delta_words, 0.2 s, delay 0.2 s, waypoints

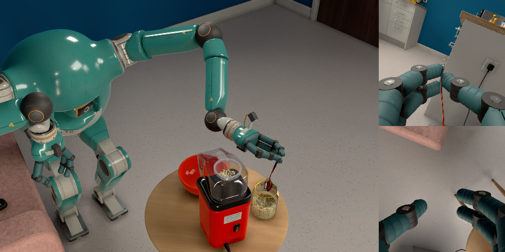R -374 803 800, -4 100 3, 58 -1 81, 34, tips 0 -26 145, 12 25 147, -12 25 147. L 232 819 881, 71 3 -70, -66 -31 -68, 0, tips 0 6 144, 12 -6 145, -12 -6 145. Camera 1024, -1 62 78, 100 2 0

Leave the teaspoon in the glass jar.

R right 0 cw 1 open 1t500500500i500500500m500500500 L left 2 down 41 near 1 tipnear 2 tipleft 1t500480489i500519489m500518490
